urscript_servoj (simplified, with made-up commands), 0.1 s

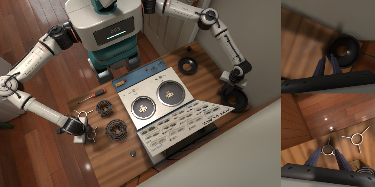R joints 94 65 -115 100 -92 68 -27, 436 -367 820, 0 0 -100, -89 46 0, 60. L joints 88 45 -111 44 102 -68 -61, 594 493 837, 9 5 -99, 86 50 11, 23. Torso joints 366. Base. Camera 710 -153 1809, -34 16 -93, 47 88 -1
right: servoj([1.6360, 1.1284, -2.0140, 1.7524, -1.6124, 1.1885, -0.4666])
right: rq_move(135)
left: servoj([1.5345, 0.7828, -1.9354, 0.7722, 1.7860, -1.1899, -1.0666])
left: rq_move(209)
set_torso([0.366])
set_base([0.000, 0.000, 0.0000])

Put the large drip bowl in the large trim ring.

left: servoj([1.5168, 0.7720, -1.9294, 0.7477, 1.7895, -1.1819, -1.0797])
